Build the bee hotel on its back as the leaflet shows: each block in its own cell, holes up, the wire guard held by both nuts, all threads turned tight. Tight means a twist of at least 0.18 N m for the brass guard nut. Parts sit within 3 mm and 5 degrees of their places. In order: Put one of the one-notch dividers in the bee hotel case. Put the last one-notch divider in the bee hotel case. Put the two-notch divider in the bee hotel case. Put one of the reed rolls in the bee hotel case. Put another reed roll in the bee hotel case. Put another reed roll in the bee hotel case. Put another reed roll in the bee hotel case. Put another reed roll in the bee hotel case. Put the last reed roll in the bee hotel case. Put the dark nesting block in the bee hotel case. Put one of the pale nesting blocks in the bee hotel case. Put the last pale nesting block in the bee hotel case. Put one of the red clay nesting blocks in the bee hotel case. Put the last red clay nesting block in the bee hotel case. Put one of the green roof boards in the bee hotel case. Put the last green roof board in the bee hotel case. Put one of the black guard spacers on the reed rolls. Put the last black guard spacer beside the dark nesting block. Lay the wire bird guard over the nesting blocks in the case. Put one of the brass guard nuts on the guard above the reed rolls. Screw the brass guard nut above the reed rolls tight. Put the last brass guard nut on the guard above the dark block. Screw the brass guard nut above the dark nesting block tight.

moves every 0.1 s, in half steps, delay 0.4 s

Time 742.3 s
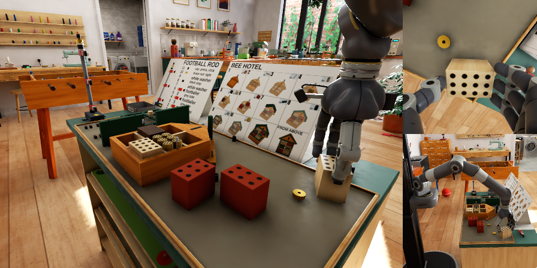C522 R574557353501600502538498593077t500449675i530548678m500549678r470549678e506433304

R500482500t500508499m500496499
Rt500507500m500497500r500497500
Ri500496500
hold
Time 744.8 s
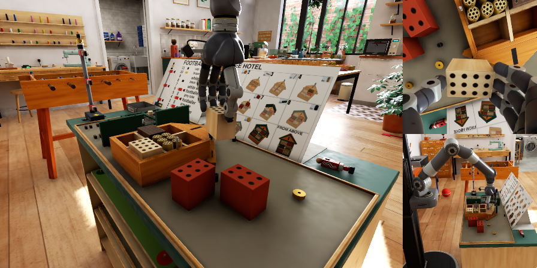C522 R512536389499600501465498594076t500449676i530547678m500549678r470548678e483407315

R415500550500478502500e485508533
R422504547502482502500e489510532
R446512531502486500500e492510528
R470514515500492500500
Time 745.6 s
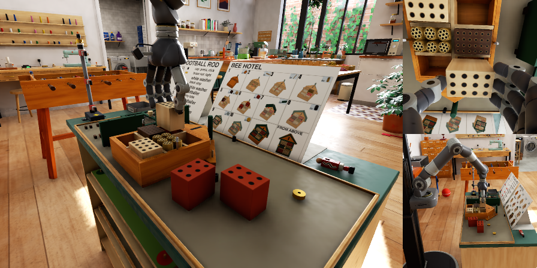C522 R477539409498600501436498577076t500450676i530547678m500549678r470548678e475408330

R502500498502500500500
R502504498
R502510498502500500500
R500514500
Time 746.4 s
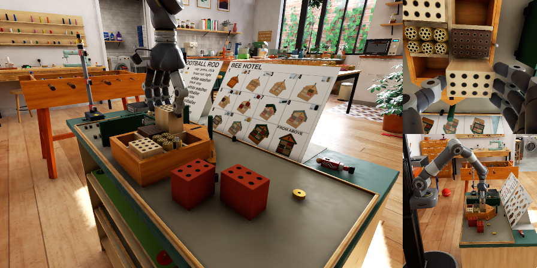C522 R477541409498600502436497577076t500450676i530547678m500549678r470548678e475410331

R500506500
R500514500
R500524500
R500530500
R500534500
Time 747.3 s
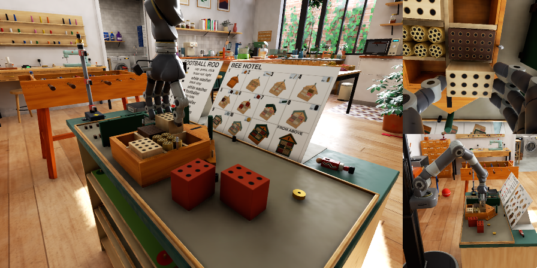C522 R476549409498600502436497577076t500450676i530547678m500549678r470548678e477413334

R500502498t500499500i500501500m500501500r500501500
Rt500498500i500502500m500502500r500502500
Rt500497500i500503500m500504500r500504500
Rt500496500i500504500m500504500r500504500
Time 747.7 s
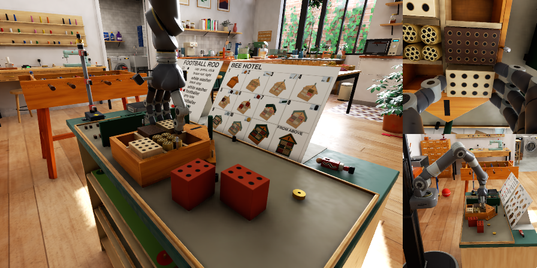C522 R476554409498600502436497577076t500449676i530548678m500549678r470548678e478416336

Ri500504500m500503500
hold
hold
hold
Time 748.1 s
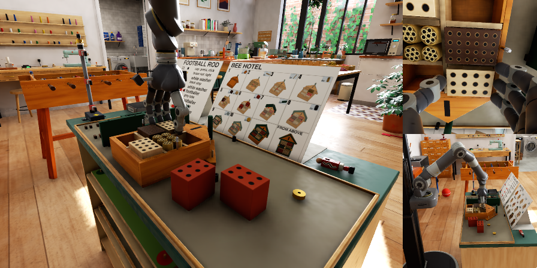C522 R476554409498600502436497577081t500447676i530550678m500552678r470551678e478416336

R500482500t500505500i500495500m500495500r500495500
R504464497500502500500
R515456479500512500500i500495500m500495500r500495500
R526460459500526500500t500505500i500495500m500495500r500495500
R536472446500532500500t500505500i500495500m500495500r500495500
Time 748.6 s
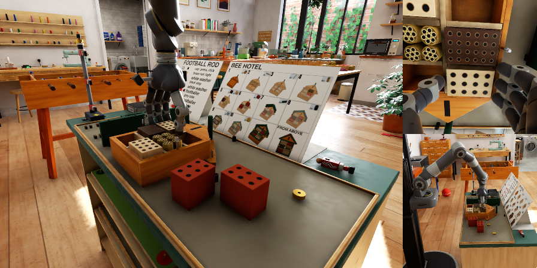C522 R476554409498600502436497577086t500445676i530553678m500553678r470553678e478416336

R539484441500534500500t500505500m500495500
R540494443500536500500t500503500i500499500m500498500r500498500
R538498443498536500500t500508499i500496500m500496500r500496500
R536500446498536500500t500502500i500499500m500499500r500499500
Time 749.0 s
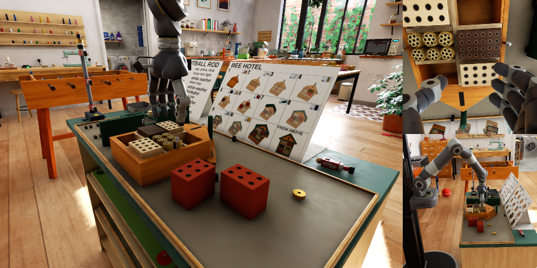C522 R481544403499600503447497585074t500450676i530547678m500547678r470547678e476409330

R536500448500536500500t500499500
R535500450500536500500t500498500e503490469
R533500450498536500500e504490471
R533500450498536500500e498490476
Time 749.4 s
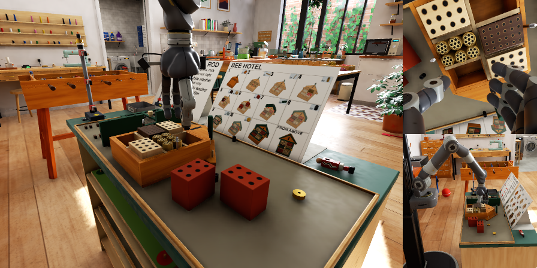C522 R488543392499600503469497595066t500454676i530544678m500544678r470544678e475404322

R533500450500536500500e497488478
R533498450500536500500e497488478
R535500450500534500500e497490480
R535500450500534500500
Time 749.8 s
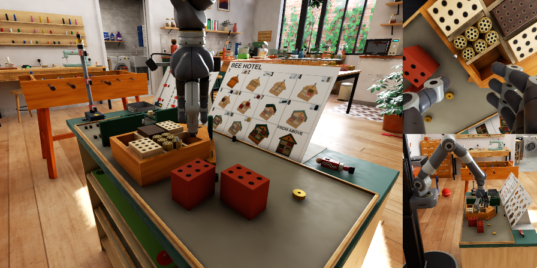C522 R496543380500600503497497600065t500455676i530543678m500543678r470543678e475401315

R535500450500536500500
R534500448500536500500
R536500446500536500500
R538502445500536500500
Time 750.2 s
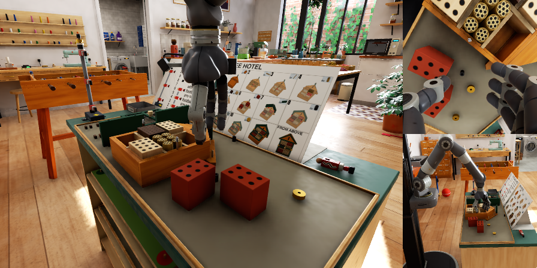C522 R505543368501600503528497596065t500455676i530543678m500543678r470543678e474399310

R538504443498534500500
R539506441498534500500
R538510443500532500500
R528516457500524500500
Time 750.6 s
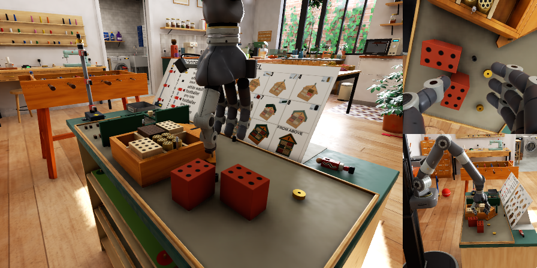C522 R513543356502600503554497584065t500455676i530543678m500543678r470543678e474397306

R518518473500516500500
R508510489
hold
R500500500
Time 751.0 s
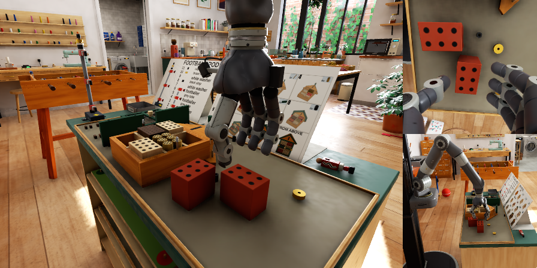C522 R520545345502600502572497570065t500455676i530543678m500543678r470543678e476397302

hold
R500502500
R500508500t500504500i500498500m500498500r500498500
R500520500t500502500
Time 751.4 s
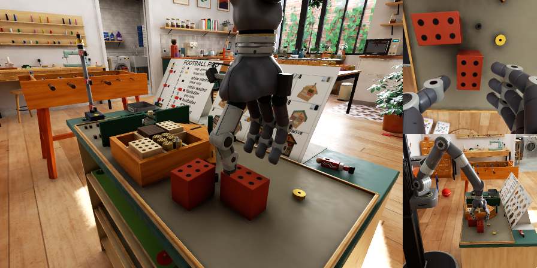C522 R523547341502600502576497565065t500455676i530543678m500543678r470543678e478398301

R500532502t500504500i500498500m500498500r500498500
R500538502t500501500i500499500m500499500r500499500
R498532500i500499500
R500524500t500499500
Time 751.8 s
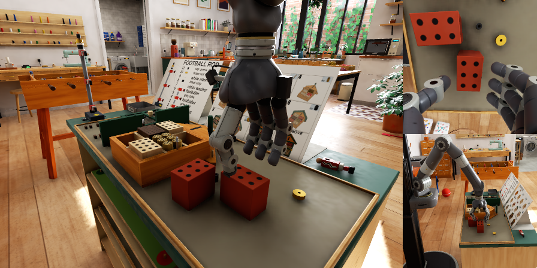C522 R523549341502600502576497565063t500456676i530543678m500542678r470543678e478399301

R500512500500502498500
hold
hold
Rt500504500i500496500m500496500r500496500
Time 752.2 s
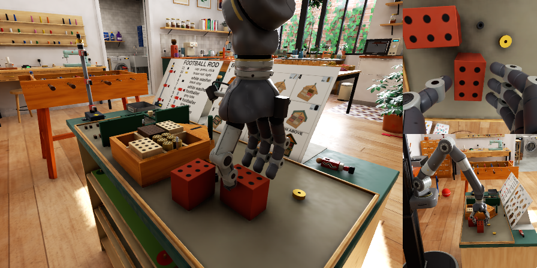C522 R523556341501600502576498565061t500457676i530542678m500541678r470541678e482403304

Rt500505500i500495500m500495500r500495500
Ri500495500m500495500r500495500
Rt500505500i500495500m500495500r500495500
Rt500502500i500499500m500499500r500499500
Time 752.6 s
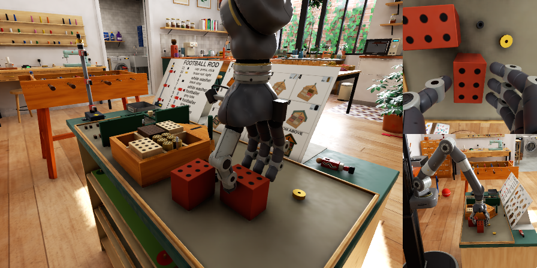C522 R523557341502600502577497564061t500457676i530541678m500541678r470541678e483404305

R500500500t500508498i500497499m500497499r500497499
R500498500t500513497i500495499m500495499r500495499
R500488500
R500476500t500513498i500493499m500493499r500493499
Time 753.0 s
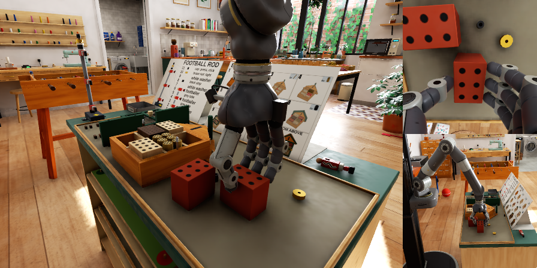C522 R523557341502600502577497564051t500461676i530535678m500536678r470536678e483404305

R500468500t500511498
R500468500t500510498
R500480500t500509498i500494499m500494499r500494499
Rt500508498i500495499m500495499r500495499
Rt500507498i500496499
